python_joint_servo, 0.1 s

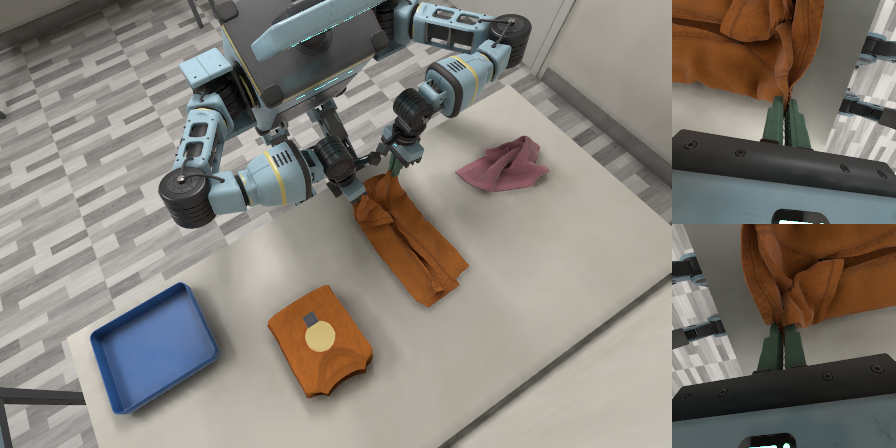R joints 139 35 -101 122 -81 69 -5, 426 -72 90, 4 21 -98, 100 1 4, 5. L joints 131 34 -92 123 94 -76 -2, 419 61 90, 5 -21 -98, -100 1 -6, 4. Torso joints 306. Base. Camera 867 -329 999, -40 17 -90, 52 85 -7
right.servo_j([2.427, 0.604, -1.760, 2.122, -1.419, 1.212, -0.091])
right.gripper.move(0.005)
left.servo_j([2.287, 0.588, -1.602, 2.142, 1.635, -1.331, -0.028])
left.gripper.move(0.004)
torso.move(0.306)
base.move(0.000, 0.000, 0.000)

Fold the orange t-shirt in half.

right.servo_j([2.420, 0.587, -1.748, 2.017, -1.378, 1.238, -0.182])
right.gripper.move(0.000)
left.servo_j([2.284, 0.573, -1.588, 2.039, 1.669, -1.352, -0.118])
left.gripper.move(0.000)
